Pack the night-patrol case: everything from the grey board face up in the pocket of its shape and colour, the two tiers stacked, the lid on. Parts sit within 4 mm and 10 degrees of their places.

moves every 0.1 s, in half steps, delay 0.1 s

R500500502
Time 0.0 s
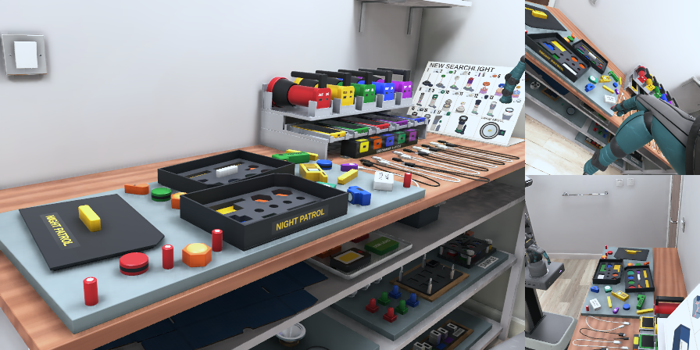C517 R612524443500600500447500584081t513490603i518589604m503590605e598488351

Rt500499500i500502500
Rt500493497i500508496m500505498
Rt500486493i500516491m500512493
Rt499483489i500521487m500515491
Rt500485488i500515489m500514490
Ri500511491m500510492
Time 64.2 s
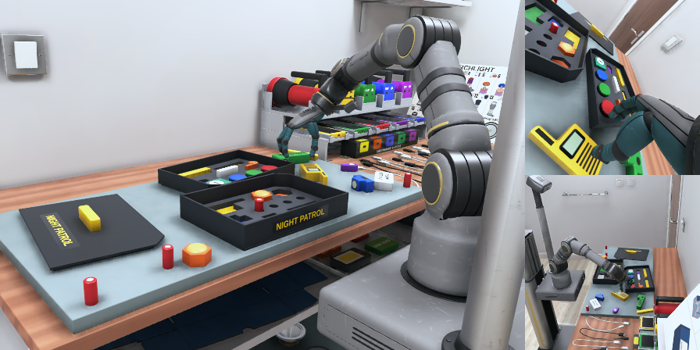C517 R527571530499600500401499486051t512508604i518571605m503572605e573503464

R526498496
hold
R502500500500500500500
hold
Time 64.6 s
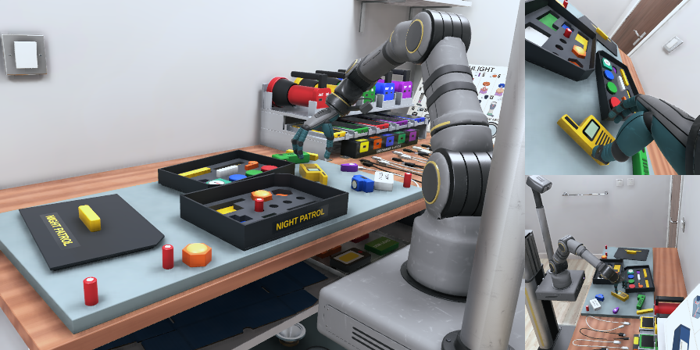C517 R534571528500600500401500486051t512507604i518571605m503572605e576502462

hold
R498516502
R498532502500502500500
R498542502
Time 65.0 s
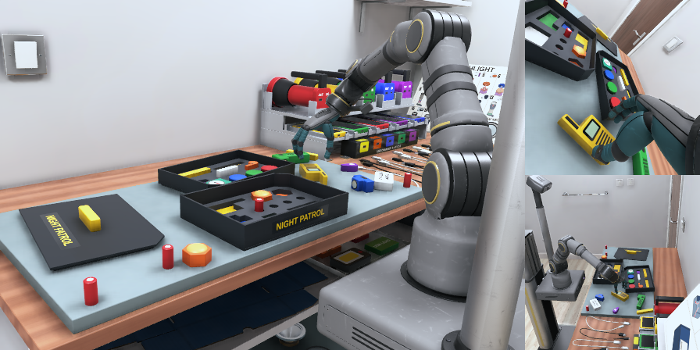C517 R534571528500600500401500486051t512507604i518571605m503572605e576502462

R500538502t500504500i499497500m500497500
R500530500t500506500i499495500m500495500
R500522500t500506500
Rt500505500i500495500m500495500
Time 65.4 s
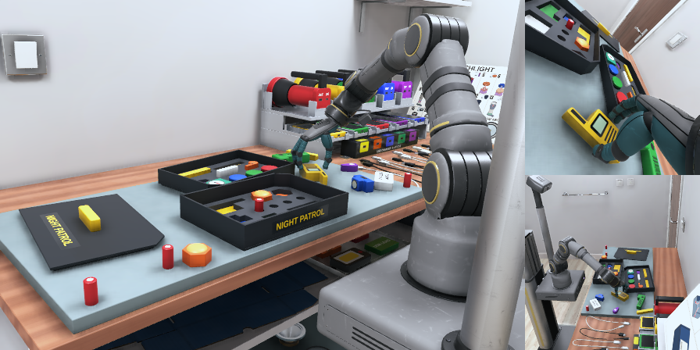C517 R534578529500600500401500487047t512510604i518569605m503570605e576503464

Rt500499500i500501500m500495500
Rt500504500i500497500m500499500
Rt501512499i500493499m501498499
Rt502521497i500487498m501496499
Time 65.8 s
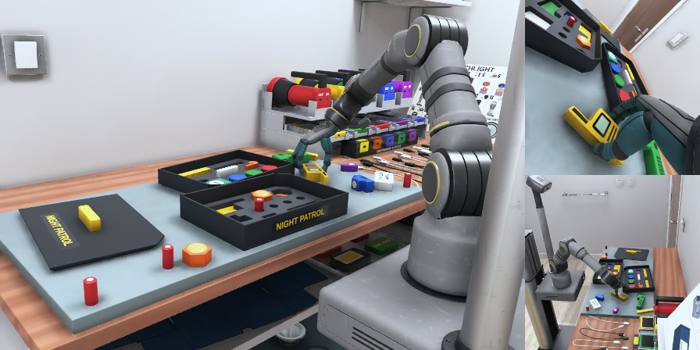C517 R534579528500600500401500487043t512511604i517567605m503566605e576503464

R500498500t502521496i500487498m500494499
R500486500t501521496i500486498m500492499
R498468500500498500500
R491440491500490500500i499486497
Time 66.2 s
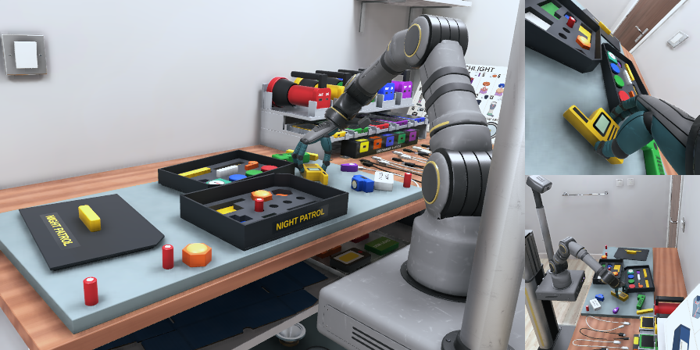C517 R534578528500600500401500487040t513514605i518566605m503566605e576503464

R482424478500478500500t502521495
R463432451502454500500
R447456428500434500500
R434480410500416500500
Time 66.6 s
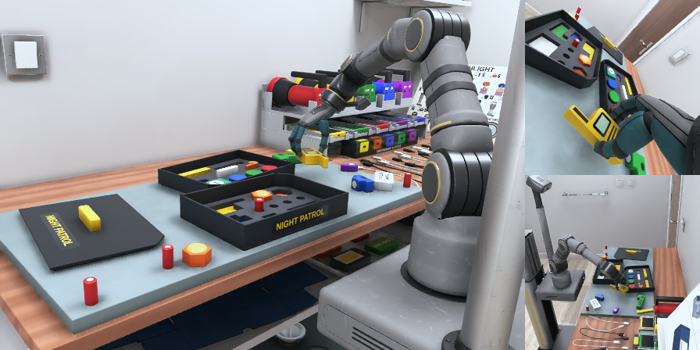C517 R530567523500600501405500470040t513514605i517566605m503566605e575501461

R427492400500406500500
R422498397500402500500
R422498395500400500500
R422500395498402498500
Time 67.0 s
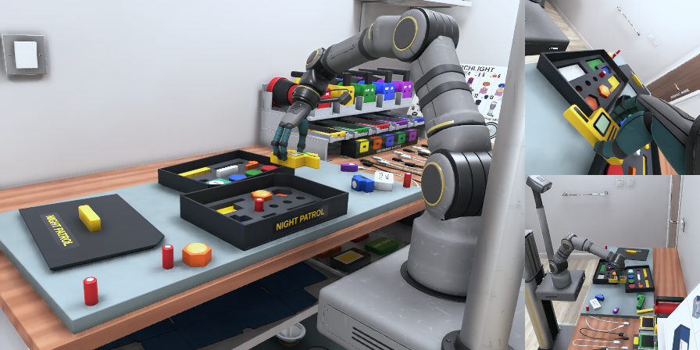C517 R517566506500600501435501424040t513514604i517566605m503566605e570501461

R424500394498402500500
R424500394498402500500
R424498396500402500500
R422498395500402500500
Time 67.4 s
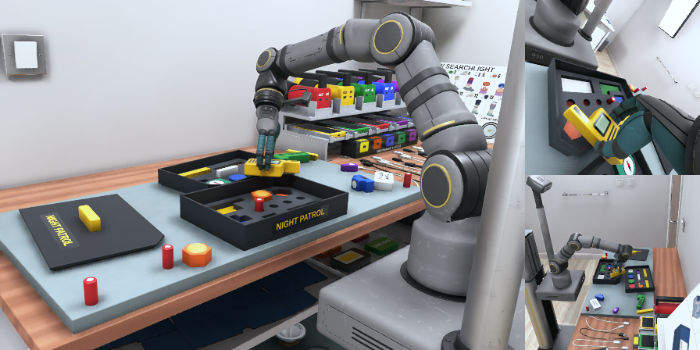C517 R504566488500600500489500401040t513514604i517566605m503566605e561504461

R422498397500402500500
R427500400500406500500
R433502408500414500500
R449516428500434500500
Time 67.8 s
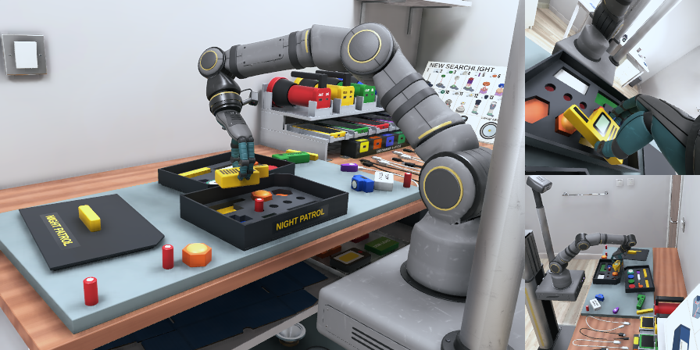C517 R491566470500600500546500411040t513514604i517566605m503566605e548509459

R465534451500454500500
R484544475
R493544491
R500528500
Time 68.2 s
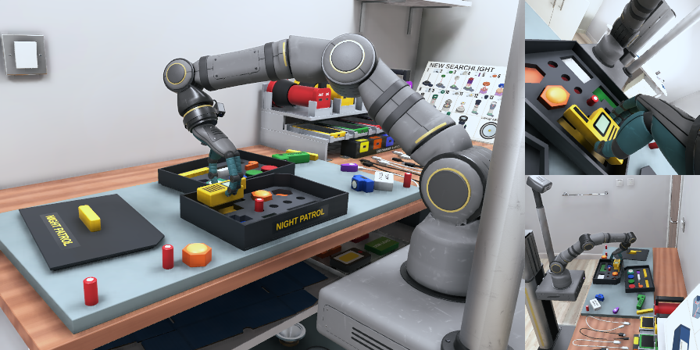C517 R485572461500600500568500426040t513514604i517566605m503566605e539514455

hold
R502502502
hold
Rt500521495i500486498
R500498500500498500500
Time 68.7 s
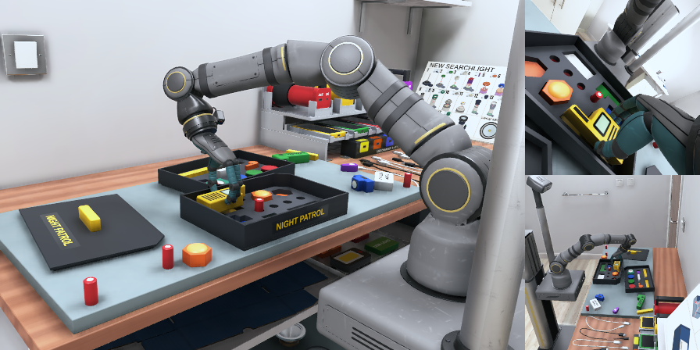C517 R485574461500600500568500426040t513514604i517566605m503566605e539514456

hold
R502498500498498502500
R502498502494498505500
R504498502494498505500
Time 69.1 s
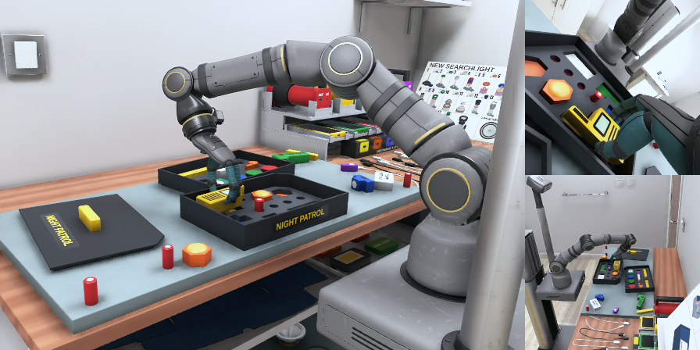C517 R485574461500600500568500427040t512514604i518566605m503566605e538515456

R502498502496498504500
R502500500498498502500
R500504500
R502510500
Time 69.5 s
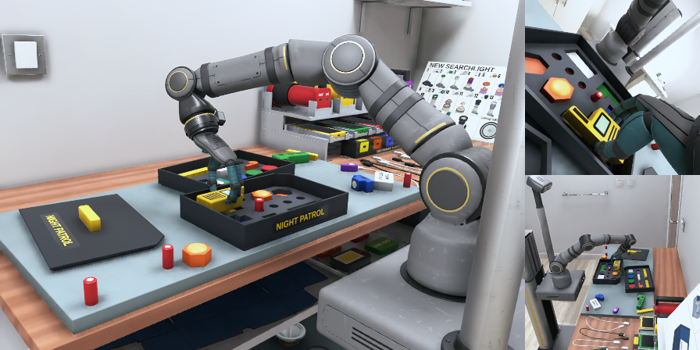C517 R485574461497600498569500428040t512514604i518566605m503566605e539514456

R502512500504500504500
R504512500509500507500
R500498502500500500500t503521496m500492498
R500496502496500496500
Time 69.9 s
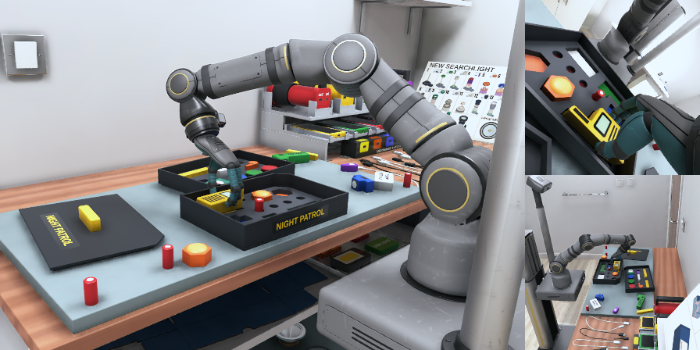C517 R485576461496600499569503428040t512514604i518565605m503566605e540513456

R498498502
hold
hold
hold
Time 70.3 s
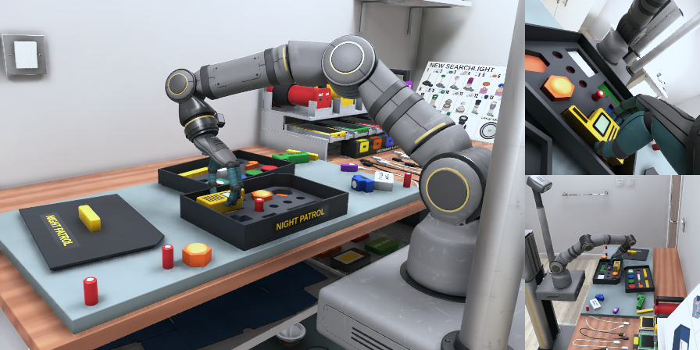C517 R485575461497600498569500428040t513513605i518565605m503566605e539514456

R500494502
R502490502
hold
R502494500502502500500
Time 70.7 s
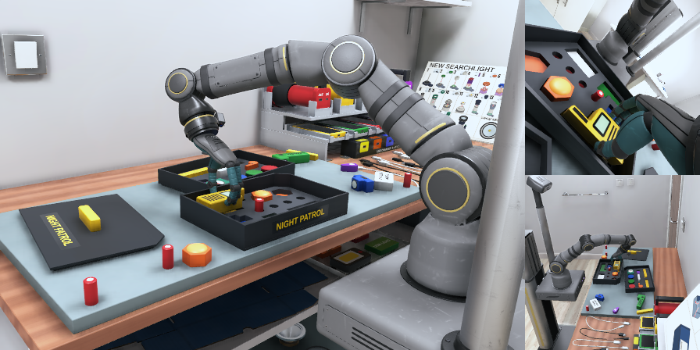C517 R485575461497600498569500428040t513513605i518565605m503566605e539514456

hold
R500498500502502498500
hold
hold
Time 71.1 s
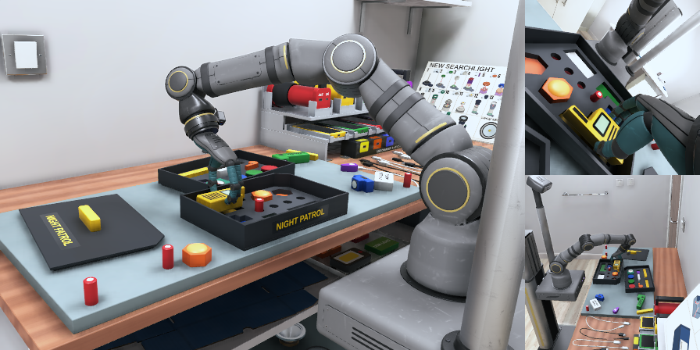C517 R485574461498600499569501427040t513513605i518565605m503566605e539514456

hold
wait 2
R504498502
hold
hold
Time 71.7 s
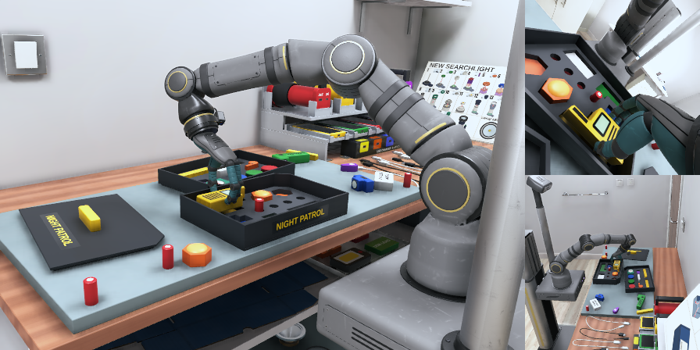C517 R485574461498600499569500427040t513513605i518565605m503566605e539514456

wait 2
R500498502502500500500
R498500502
R498504502
R500508500
